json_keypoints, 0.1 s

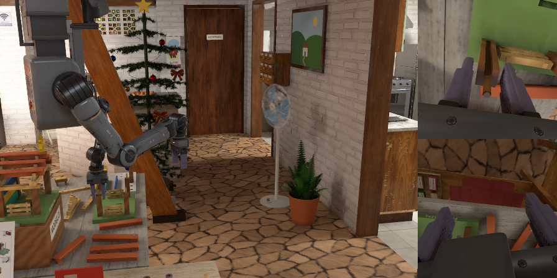R 534 -4 1080, 0 0 -100, 0 -100 0, 94. L 175 156 925, 0 0 -100, 95 -31 0, 36. Base. Camera -221 -1785 1692, 44 86 -25, 89 -46 -1
{"right": {"points": [534.1, -4.4, 1199.7, 534.1, 52.5, 1079.7, 534.1, -61.5, 1079.8]}, "left": {"points": [175.3, 156.2, 1045.4, 201.6, 147.2, 925.3, 148.3, 164.4, 925.4]}, "base": [0.0, 0.0, 0.000]}

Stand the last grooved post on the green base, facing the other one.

{"left": {"points": [175.3, 156.2, 1046.4, 201.6, 147.2, 926.3, 148.3, 164.4, 926.4]}, "base": [0.1, 0.1, 0.000]}
